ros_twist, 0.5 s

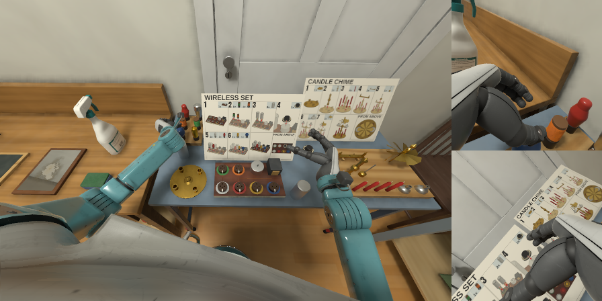R 492 -120 260, 61 79 -6, 79 -61 -6, 96, tips 15 -12 123, 21 106 124, 4 106 125. L 570 406 125, 82 3 -57, 2 -100 -2, 43, tips 15 -18 124, 21 -76 125, 4 -76 125. Base. Camera 123 21 625, 58 17 -80, 28 -96 0

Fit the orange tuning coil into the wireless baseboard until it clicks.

right_twist: {linear: {x: 0.000, y: 0.000, z: 0.000}, angular: {x: 0.00, y: 0.00, z: 0.00}}
right_gripper: {position: 0.096}
right_thumb: {thumb_x: 0.000, thumb_y: 0.000, thumb_z: 0.000}
right_index: {index_x: 0.000, index_y: 0.000, index_z: 0.000}
right_middle: {middle_x: 0.000, middle_y: 0.000, middle_z: 0.000}
left_twist: {linear: {x: 0.101, y: -0.002, z: -0.070}, angular: {x: 0.00, y: 0.00, z: 0.00}}
left_gripper: {position: 0.043}
left_thumb: {thumb_x: 0.000, thumb_y: 0.000, thumb_z: 0.000}
left_index: {index_x: 0.000, index_y: 0.000, index_z: 0.000}
left_middle: {middle_x: 0.000, middle_y: 0.000, middle_z: 0.000}
cmd_vel: {linear: {x: 0.000, y: 0.000}, angular: {z: 0.000}}
